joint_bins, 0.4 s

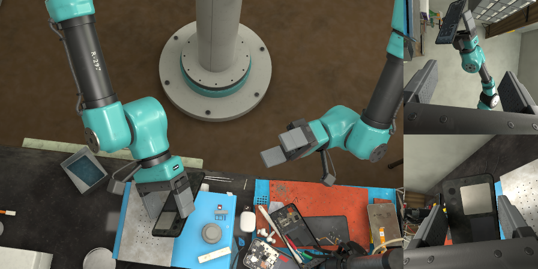R joints -1 47 79 123 6 74, 834 -121 986, 83 29 -47, -6 -80 -60, 74. L joints 9 54 86 99 79 122, 704 105 968, 39 -88 27, -9 26 96, 90. Camera 969 -54 1838, -33 -1 -94, 0 100 0

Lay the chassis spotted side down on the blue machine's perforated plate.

129 136 107 161 84 65 175 128 128 128 128 128 128 244
